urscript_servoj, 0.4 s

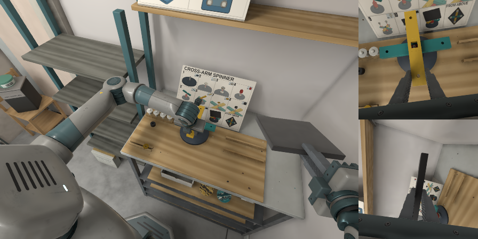R joints 35 57 29 131 -100 96 106, 522 -445 403, 88 29 -37, -35 -12 -93, 16. L joints 89 9 -84 104 -112 100 100, 604 -53 135, 37 5 -93, 14 -99 0, 36. Torso joints 693. Camera 119 -234 851, 56 29 -77, 48 -88 2
servoj([0.6084, 0.9966, 0.5140, 2.2857, -1.7446, 1.6733, 1.8513]) # right
rq_move(223) # right
servoj([1.5507, 0.1549, -1.4695, 1.8068, -1.9504, 1.7420, 1.7381]) # left
rq_move(184) # left
set_torso([0.693])

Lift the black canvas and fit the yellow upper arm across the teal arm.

servoj([0.6066, 0.9934, 0.5179, 2.2875, -1.7464, 1.6717, 1.8499]) # right
rq_move(255) # right
servoj([1.5422, 0.1603, -1.4618, 1.7902, -1.9306, 1.7357, 1.7187]) # left
rq_move(205) # left
